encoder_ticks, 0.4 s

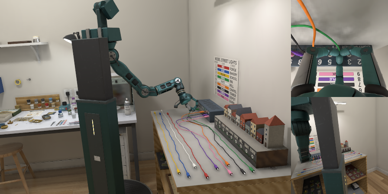R joints 48 33 72 -36 -95 -43, 409 -484 41, 32 -54 -78, 94 11 32, 1, tips 0 -9 137, 9 5 137, -5 3 135. Torso joints 666. Base. Camera -1257 -938 572, 86 45 -24, 45 -89 -7
2589,2419,2863,1634,969,1563,1,0,-9,137,9,5,137,-5,3,135,666,0,0,2048

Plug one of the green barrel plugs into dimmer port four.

2587,2434,2828,1631,973,1591,0,0,-1,131,-1,-1,129,2,-1,129,666,0,0,2048
